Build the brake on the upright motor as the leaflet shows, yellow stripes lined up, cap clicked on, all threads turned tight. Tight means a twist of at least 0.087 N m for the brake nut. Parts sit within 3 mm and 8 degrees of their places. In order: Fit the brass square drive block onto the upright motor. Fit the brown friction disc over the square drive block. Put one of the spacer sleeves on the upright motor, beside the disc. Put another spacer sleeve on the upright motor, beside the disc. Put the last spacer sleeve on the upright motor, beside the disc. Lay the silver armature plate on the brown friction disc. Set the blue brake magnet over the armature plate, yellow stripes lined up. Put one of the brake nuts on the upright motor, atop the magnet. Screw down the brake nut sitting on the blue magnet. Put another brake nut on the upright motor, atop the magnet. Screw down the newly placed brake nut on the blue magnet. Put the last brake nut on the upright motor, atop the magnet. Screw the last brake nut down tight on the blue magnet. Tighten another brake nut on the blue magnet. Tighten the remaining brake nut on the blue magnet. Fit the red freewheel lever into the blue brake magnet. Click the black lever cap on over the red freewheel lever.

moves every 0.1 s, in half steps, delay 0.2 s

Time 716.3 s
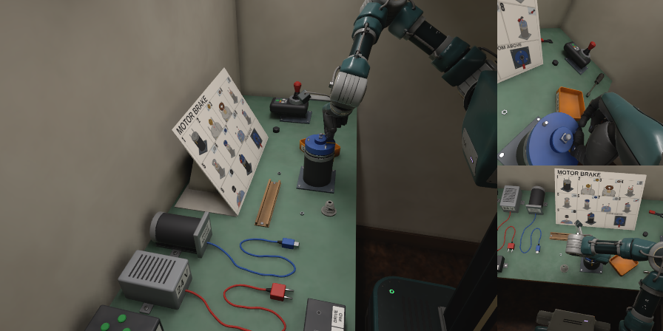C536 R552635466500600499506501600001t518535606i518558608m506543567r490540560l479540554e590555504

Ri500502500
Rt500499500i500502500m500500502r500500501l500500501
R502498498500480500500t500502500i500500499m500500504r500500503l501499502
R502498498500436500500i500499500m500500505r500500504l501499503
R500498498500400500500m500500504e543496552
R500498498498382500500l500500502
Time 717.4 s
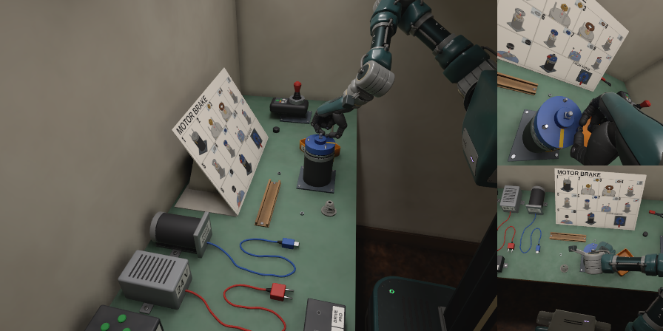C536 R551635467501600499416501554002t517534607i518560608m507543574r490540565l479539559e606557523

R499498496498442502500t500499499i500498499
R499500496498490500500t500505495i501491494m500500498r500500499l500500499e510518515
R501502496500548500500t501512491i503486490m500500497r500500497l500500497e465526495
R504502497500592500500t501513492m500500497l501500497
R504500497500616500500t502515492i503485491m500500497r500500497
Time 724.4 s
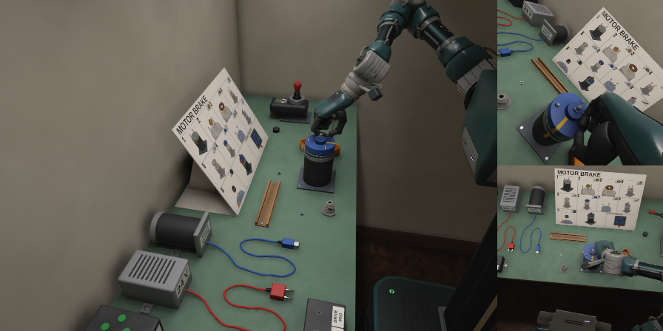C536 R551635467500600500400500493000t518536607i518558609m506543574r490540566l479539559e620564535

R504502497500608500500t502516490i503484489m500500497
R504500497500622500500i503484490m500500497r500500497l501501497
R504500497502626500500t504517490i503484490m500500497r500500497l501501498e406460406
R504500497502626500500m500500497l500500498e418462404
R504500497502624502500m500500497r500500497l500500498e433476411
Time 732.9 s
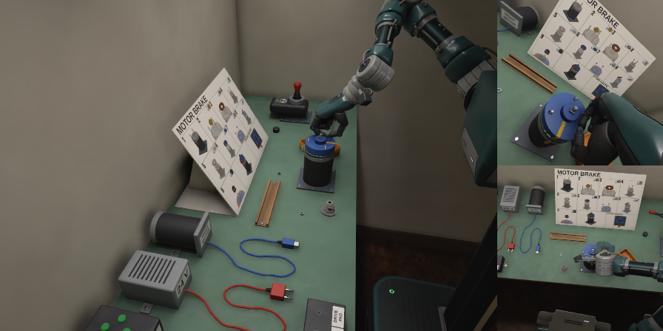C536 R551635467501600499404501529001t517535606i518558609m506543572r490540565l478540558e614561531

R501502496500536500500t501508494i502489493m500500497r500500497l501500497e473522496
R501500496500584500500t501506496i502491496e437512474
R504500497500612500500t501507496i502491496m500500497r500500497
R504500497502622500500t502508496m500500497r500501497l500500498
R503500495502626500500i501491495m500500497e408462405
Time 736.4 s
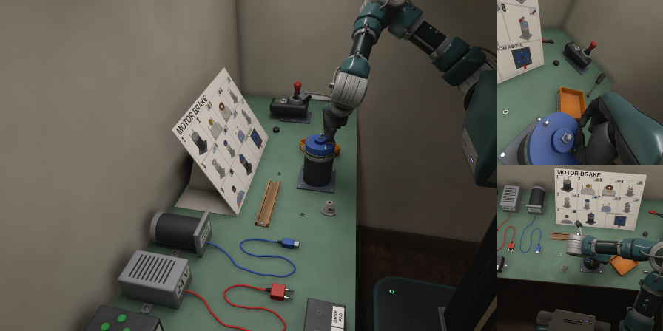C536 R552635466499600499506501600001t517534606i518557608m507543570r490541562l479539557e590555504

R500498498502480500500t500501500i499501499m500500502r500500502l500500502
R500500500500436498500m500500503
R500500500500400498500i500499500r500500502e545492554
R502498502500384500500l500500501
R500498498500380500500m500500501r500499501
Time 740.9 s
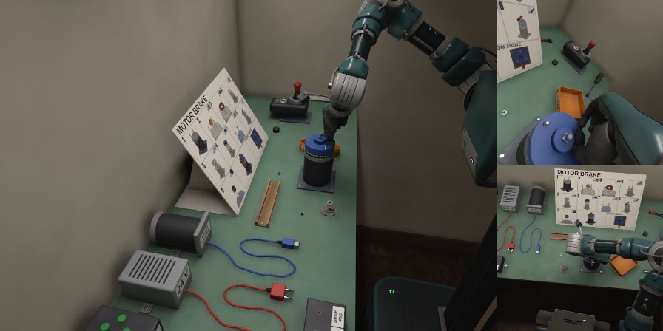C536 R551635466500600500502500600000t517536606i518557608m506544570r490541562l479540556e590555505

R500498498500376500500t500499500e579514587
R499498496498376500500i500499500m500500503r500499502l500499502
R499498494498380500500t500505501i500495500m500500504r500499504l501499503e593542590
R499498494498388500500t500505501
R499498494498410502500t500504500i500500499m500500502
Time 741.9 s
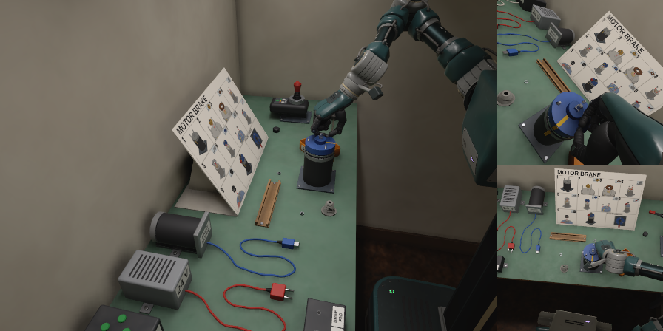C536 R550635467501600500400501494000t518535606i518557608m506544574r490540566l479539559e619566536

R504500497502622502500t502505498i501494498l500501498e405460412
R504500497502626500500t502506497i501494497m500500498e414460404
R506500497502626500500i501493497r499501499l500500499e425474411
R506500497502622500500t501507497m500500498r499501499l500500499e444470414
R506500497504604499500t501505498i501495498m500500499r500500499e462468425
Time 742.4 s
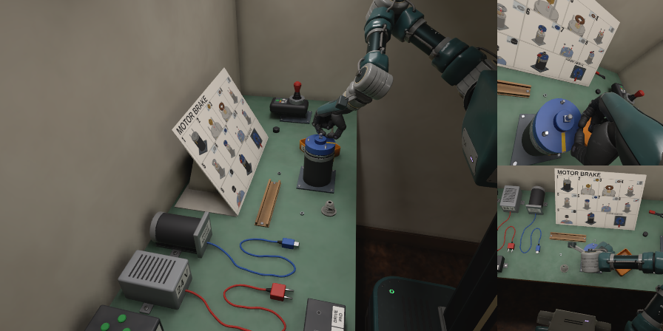C536 R551635467500600498440501580000t517535606i519556608m506544570r490541562l479540556e597561519

R504498497504562499500t500501500i500499500m500500501r501500500
Rt500499500i500501500r501499501l500500501
Rt500498500i500502500m500500501
R502500498t500497501i500503500
Rt500497500i499504500m500500501
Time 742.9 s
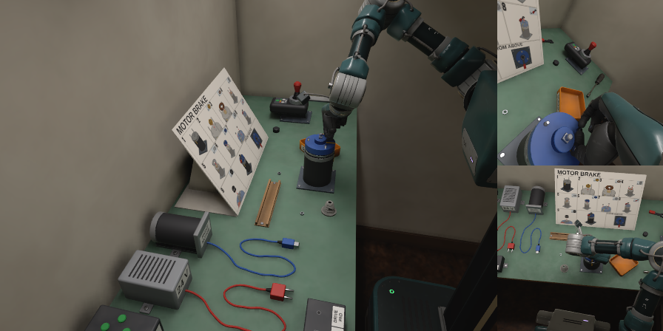C536 R551635466500600500506500600000t518535606i519556608m506544569r491541561l478540555e589556505

Rt500499500m500500502r499500502l500500501
R502500498500486502500t500501500i500501500
R500500498498446500500m500500502
R500498500498406500500r500500501l501500501e542492548
R500498500500386500500
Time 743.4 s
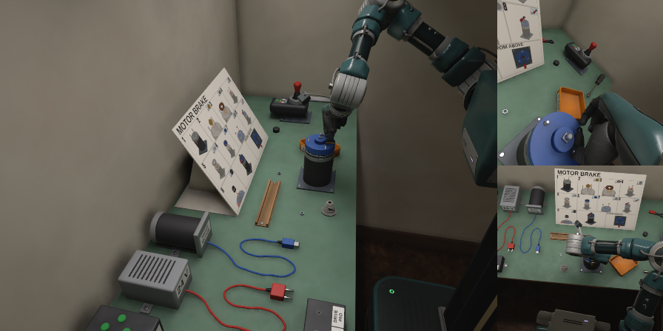C536 R551635466500600500502500600004t517533606i518561608m506544571r490540563l478540557e589556505

R502498498500380500500m500500501r500500501
R499500496500378500500l500499501e584526594
R499500496498378500500t500503500i500496500m500500502r500500502l500499502
R499500496498382500500t500504500i500495500e595546586
R500498498498396502500i500495500r500500501e585530561
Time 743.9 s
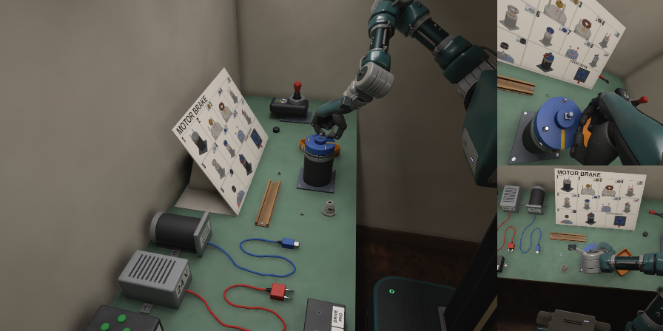C536 R551635467501600499419501558003t518534606i518560608m506543573r490540565l479540558e604558523

R499498496498434502500t500499499i500499499
R499500496500482500500t500502498i501496497m500500499r500500499l500500499e517494505
R502502498500536500500m500500498r500500498l500501498
R504500497500578500500t500503499i501495498m500500497r500500497e450464455
R504500497500602500500t501504498l501501498
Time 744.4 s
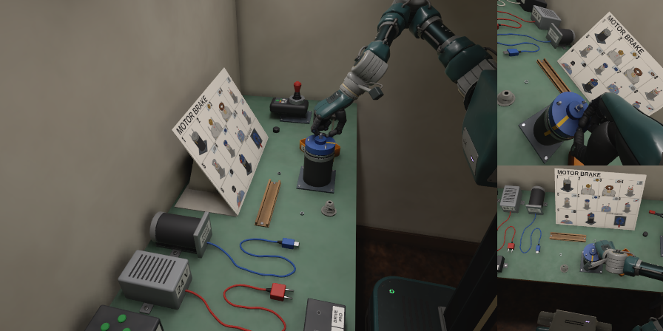C536 R550635467501600500400501491000t518535606i518557608m506543574r490540566l479539560e620563534

R504500497500616500500t501505498i501494497m500500498r500501498l501500498e413456415
R504500499502624500500m500500498r500501498
R504500499502626500500t501506497i501493496m500500498l500500498e420478405
R504500497502624500500
R502500498502620502500t501507496i501492496m500500499r500500499
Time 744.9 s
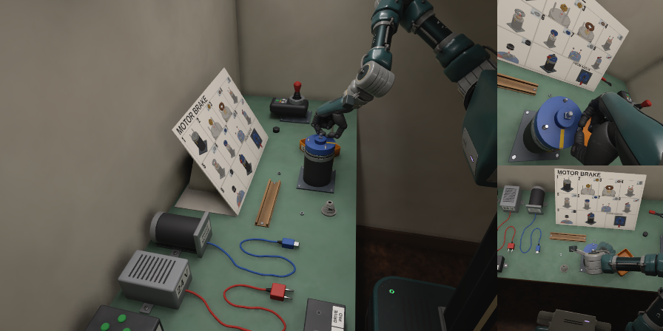C536 R551635467500600498430501571000t517535606i519557608m507544570r490541563l479540557e602553517

R502500498502590500500t501504498i501496498
R502500498502548500500t501500500i500501500m500500501r500500501l500500501e482502477
R502500498500486500500t501499500m500500501r500500501
R500500500500426500500t501498500i500503500
R500500500500390498500e546498560
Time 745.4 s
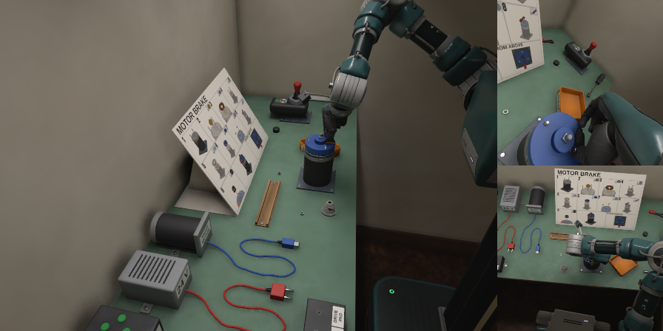C536 R551635466499600499507501600000t517535606i519557608m507544569r490541561l479540555e590553503

R502498500500378498500
R501498496500376500500e575516589
R499500496498376500500i500499500m500500504r500499504l501499503
R499500494498382500500t500505500i500495500e592542593
R499500496498388500500r500500503
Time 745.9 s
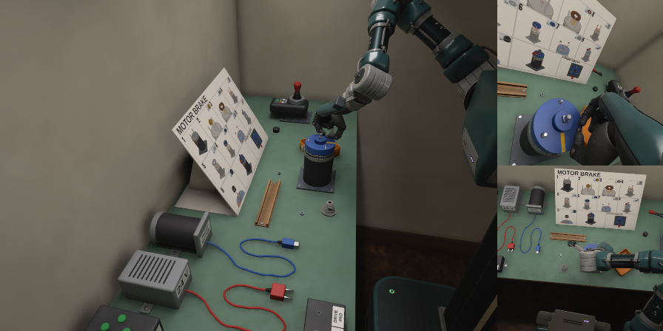C536 R551635467501600499427501568003t518533606i519559608m507544570r490541562l478540556e603554518

R499498496498410502500i500495500l500500501e567538554
R499500496498450502500t500500499i501497498
R501500496500502500500t500502498i501495497m500500499r500500499l500500499e500520510
R501502496500558500500t500504497i501494496m500500498r500500497l500500498e456530493
R504500497500598500500t500505498m500500497
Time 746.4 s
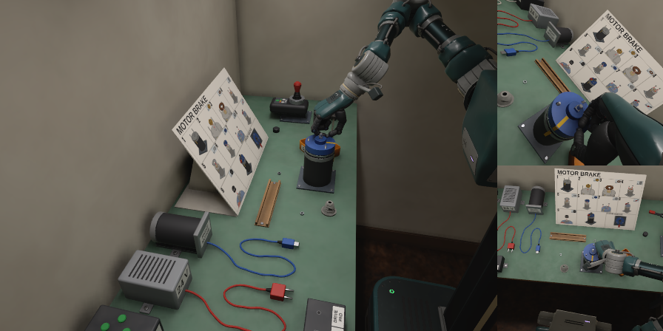C536 R550635467501600500400501493000t518536607i518557609m507543574r490540566l479539559e620562534

R504500497500616500500i501493497m500500497r500500497l500501498
R504500497502624500500t501506497i501492496m500500497r500501498l500501498e405464414
R504500497502626502500t502507497e413460400
R504500497502626502500i502491495m500500498r499501498l500500498
R504500497502622502500t502508496e439492423
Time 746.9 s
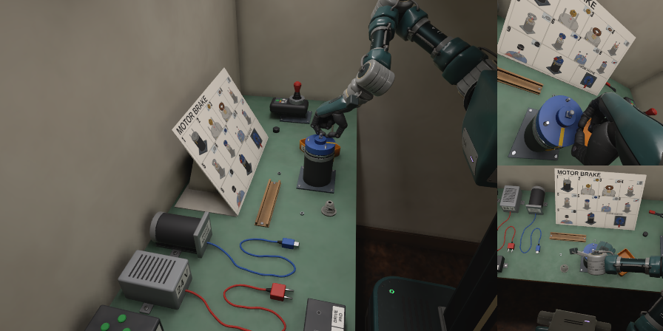C536 R551635467501600498424501564000t517536606i518556609m507544570r490540562l478540557e602561523

R504500497502608500500t501506497i501494496r500500499e460480429
R504500497502568500500t501502499i500498499m500500501r501500501l500500501
R504500497502514500500t501500500i499501500
R506500499500448500500t502499500i500501500r500500501e517492520
R504500499500402500500t501498500i500502500
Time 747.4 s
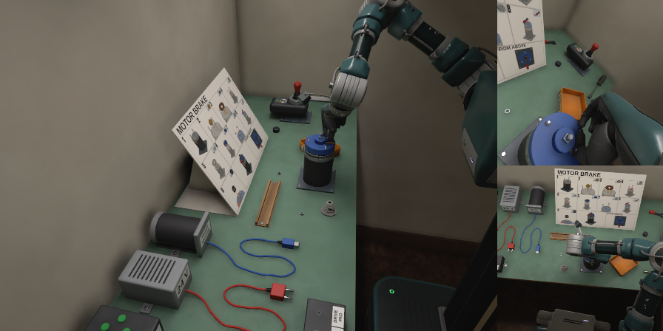C536 R551635466499600500506500600000t515535606i518557609m507544568r490541561l478540555e589555504

R502500500500382500500t500498501i500502500e558500570
R498500498498378500500t500499500i500503500r500500501
R499500496500376498500t500501500i499503500e584526594
R499498496500378500500t501504500i500496500m499500505r500499504l501499504
R499498494500386500500t501505500e590542585
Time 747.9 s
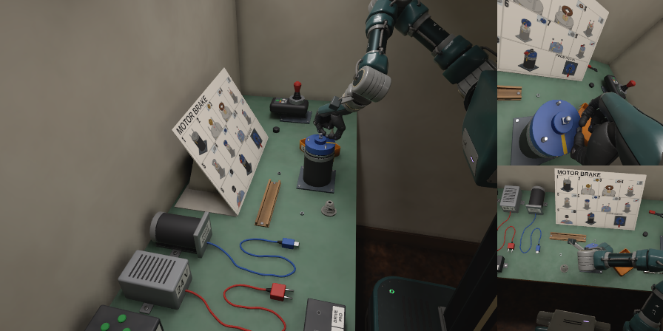C536 R551636467500600499442501581003t517533606i518558608m507544569r490541562l478540556e601556518

R499500496498398502500
R499500496498434502500t500498500i500499499
R500500498498478500500t501505497i502493496m500500499r500500499l500500499
R501500496500536498500t501511493i503487492m500500497r500500497l500500497e473522496
R503500495500584500500t501509495i502490494
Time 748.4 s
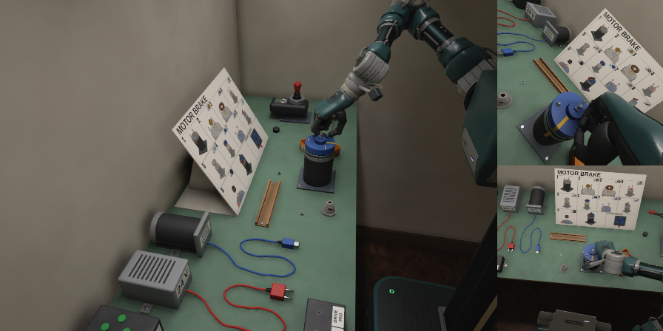C536 R550635467500600500400500492000t518536607i518557609m506543574r490540566l479539560e620565535

R503500495500612500500t502510494i502489494m500500497r500500497l501500497
R504500497502622500500t503511494m500500497r500500497l501501497
R504500499502626500500t504512494i502488493m500500497e408466407
R506502499502626502500t505513493i502487492m500500497r500501498
R506502499504624501500m500500497r499501498l500501498e434478413
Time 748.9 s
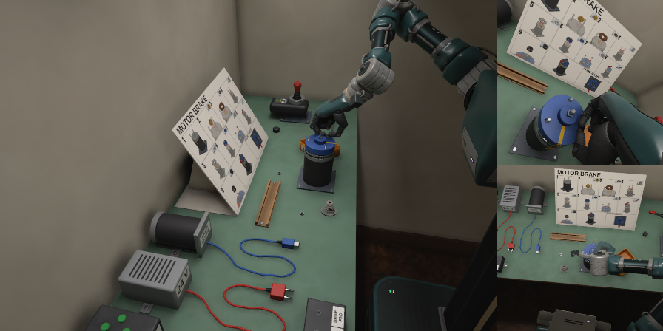C536 R551635467501600498418502557000t515535606i519557608m506543570r491540562l479539556e604563525

R506502499504618499500t504512493i500487492e452468416
R512500500502580500500t501505498i501495498m500500501r500499500l500500499e476470439
R514498500502534500500t499498501i502503502l500499501
Rt500497501i501507503
Rt501496501i501508503r500500501
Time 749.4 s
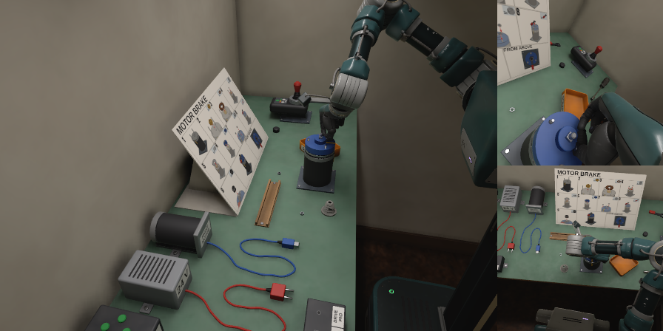C536 R550636466499600499502501600000t515537606i520551605m506543566r490541559l479541553e589556505

Rt501495501i501508503
R506500501t501496500i501508502
R502500500500498500500t500500499i501505503
R498502498500464500500t501502500i499503501m500500502r500500502l501500502
R500500498500420498500i498501500m500500504r500500503l501499502
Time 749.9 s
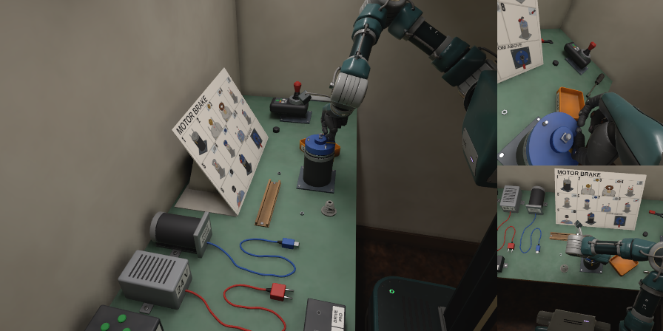C536 R552635467499600500506500600003t515532607i522558607m506543568r490540560l479540554e590555504

R502498498498390500500t502501500i498500499m500500505r500501503l501499502e552496561
R502498500498380500500i498500500r500500502l500500502
R500498498500378500500r500500502l500500502e579518589
R497500496500378500500t501501500i499498500m500500502r499500503l500500503
R499498494498382500500t500504500i499495500l500500502e593542588
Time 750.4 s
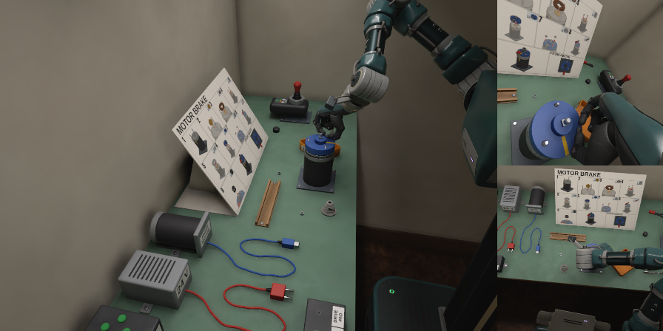C536 R551635467500600499449501586003t516534607i520561608m506543572r491540563l479539557e599555516

R499498496498390500500
R499498496498418502500t500503500i500495500
R500500498498458502500t500498500i500499499
R499502496500514500500t501504497i502493496m500500498r500500498l500500499e491520506
R501502496500568500500t501509494i502490493m500500497r500500497l501500497e449518484
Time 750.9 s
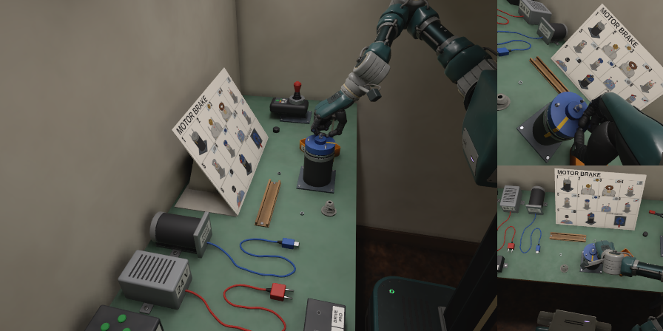C536 R551635467501600500400501500000t517536607i518558609m506543574r490540566l479539560e619565535

R503500495500604500500t501506496i501493496m500500497
R504500497500618500500t502507496i501492496m500500497r500500497
R504500499502624500500t503508496m500500497r500500497l500501498e407462412
R506500501502626500500t503509495m500500497e416466404
R508500501504626501500t503510495i502490495m500500497r500501498l500501498e427478410
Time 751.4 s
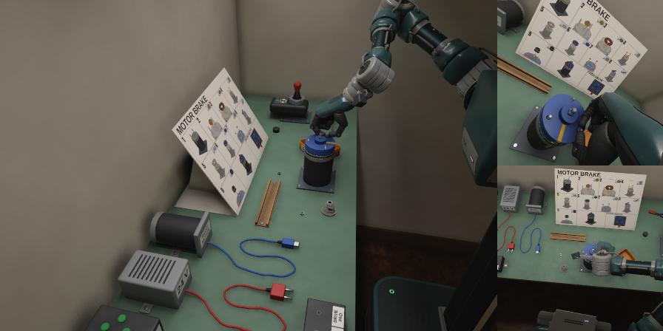C536 R551635467501600499408501540000t516536606i518557608m506543571r490540564l479539557e606565528

R510500500502622500500e448470415
R512500500502600500500t501506497i501495497e469466430
R512500500502558500500t501501500i499500500m500500501r500499501l500500501
R512500500502500500500t502499500i499502500m500500502
R512500500500438498500t504498500i499503500
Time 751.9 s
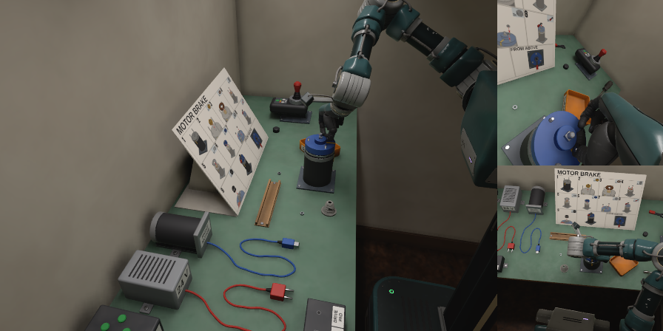C536 R550635466499600499499501600000t515536606i519555607m506543567r490541561l479540555e590556506

R512500500500396498500t504498501i499504501e543496552
R511498502500380500500t502498500e562500571
R509498503502378500500t501500500i499503501e574514585
R506500501500376500500i499503501e586532596
R497500496500380500500t500505500i500495500m500500505r500500504l501499504
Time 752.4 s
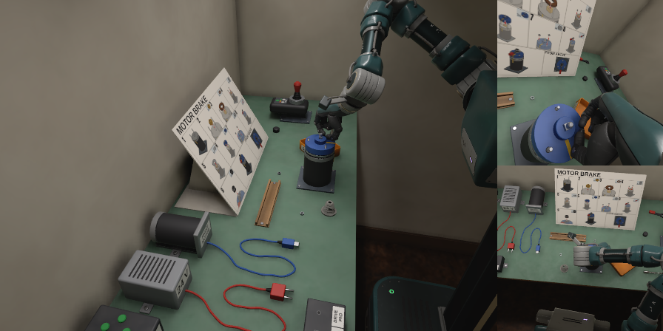C536 R550635466500600498447501585001t517534606i519557607m506543569r490540562l478540556e597555514

R497498494500386500500i500499500
R497498494498404502500i500500499e577542561
R499500496498440502500t500500501i500501499
R499498496498488502500t501502498i501493497e512518512
R499500496500546500500t501506496i502490496m500500497r500500497l500500498e467526495
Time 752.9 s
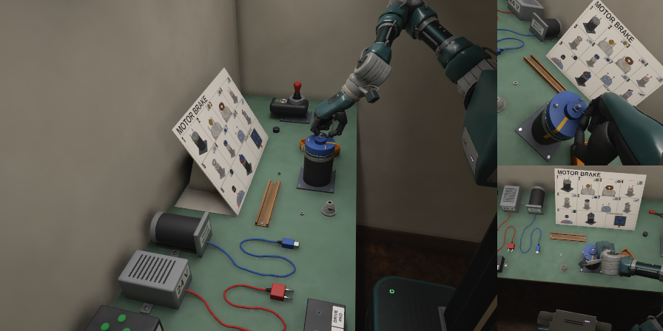C536 R551635467501600500400501500000t517537606i518559608m506543574r490540566l479539559e618564534

R502500498500592500500
R504500497500616500500t501508495m500500497r500500497l501500497
R504500497502624502500t502509495i501491496m500500497r500500497l501501497e402466416
R504502499502626502500t503510495i501490495m500500497e410464407
R506502501502626500500t504511494m500500497r500501498
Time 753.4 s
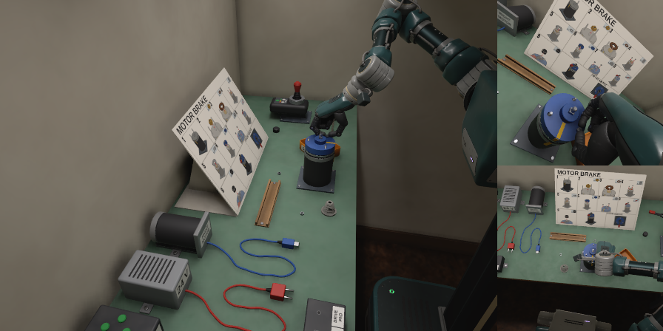C536 R551635467501600498409501542000t516536606i519557608m506543571r490540563l479539557e608565529

R508502501502622500500t504512493i502490494r500501498l500501498e442472414
R512500500502612500500t502509495i501492496e459464419
R512498498504576499500t501503499i500498500r500499500l500499500e478474449
R514498500502526500500t501499500i500502501m500500501r500499501l500499501
R514500500500462500500t503498501
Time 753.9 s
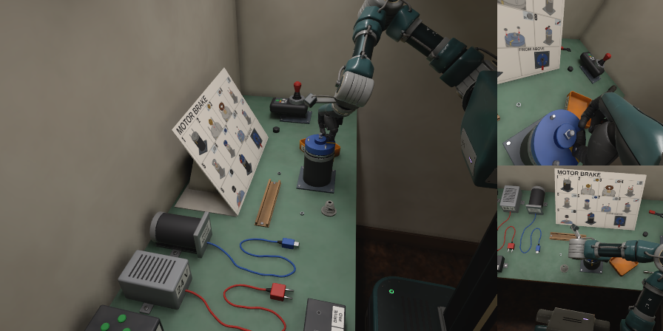C536 R550636466499600499494501600000t515536606i519555607m506543567r490541560l479541554e590557507

R512500500500410498500t503498501i499504501
R510498500500382498500t502498500i499504501e555500566
R510500500500376500500t501500500e569508580
R508500501500376500500i499503501e582522592
R500500498500378500500t502503500i500500501m500500506r500501505l500499505e590538595
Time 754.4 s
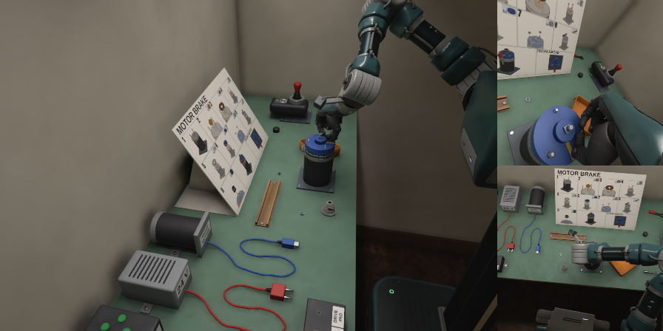C536 R550635466500600498455501589001t516534607i519557607m506543568r490540561l478540555e596555513

R495500497500384502500t501505500i500500501
R497498494498392502500t501505500i500499500e584548572
R499498496498424502500i500501500
R499498496498466502500t501502498i501496498m500501500l501501500
R499500496500524500500t500502497m500500498r500500499l501501498e484524503
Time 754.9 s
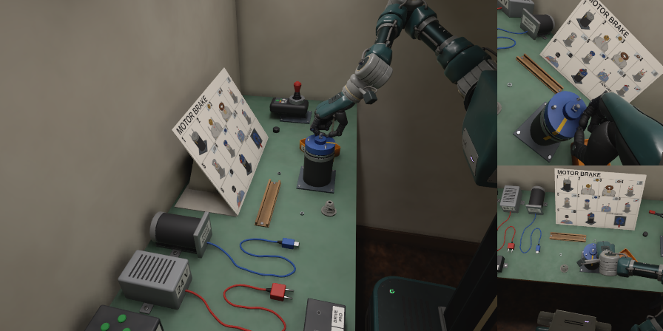C536 R551636467501600500401501515000t518537607i518559608m506543573r490540565l478539559e617564534

R501500496500576500500i501494497m500500497r500500497e442520479
R501500496500608500500t500504497m500500497l500500497
R502500498502620502500i500495498m500500497r500500497
R504500499502626502500t502506498l500500498e408458407
R504500499502626502500t502507497i501494497m500500498
